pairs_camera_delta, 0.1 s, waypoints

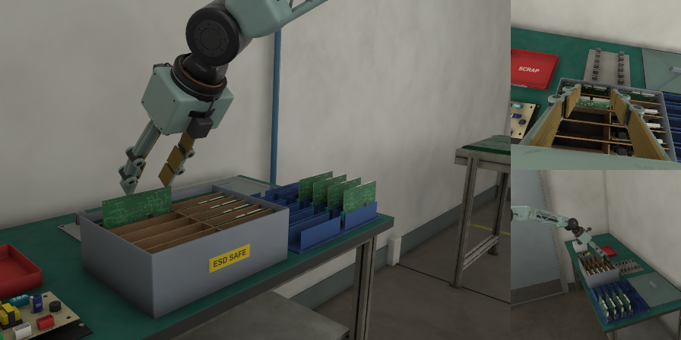R -205 15 874, -46 66 60, 69 -16 71, 74. Base. Camera 1160, 2 -97 -24

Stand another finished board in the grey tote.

position x=-2 y=+40 z=+9 rotation rx=-0.7 ry=+0.0 rz=-0.3 grip=-10 | base forward=+0 left=+0 turn_left=+0.0
